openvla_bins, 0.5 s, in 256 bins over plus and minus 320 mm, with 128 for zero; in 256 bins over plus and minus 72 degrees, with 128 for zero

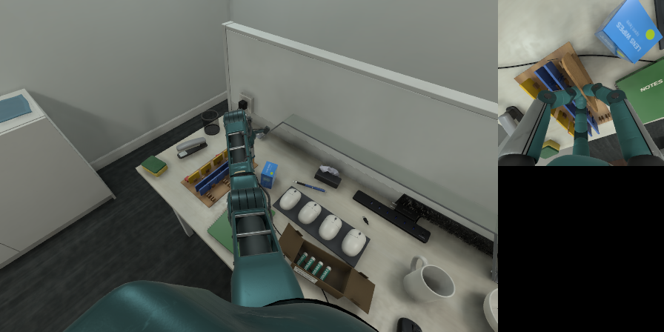R -22 -31 845, 0 65 76, -21 74 -64, 1, tips 0 -7 152, 10 6 153, -6 3 152. Base. Head 41 49. Camera 1471, 0 -65 -76

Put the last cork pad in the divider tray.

128 115 113 128 128 128 0 128 128 128 128 128 128 128 128 128 128 128 128 128 128
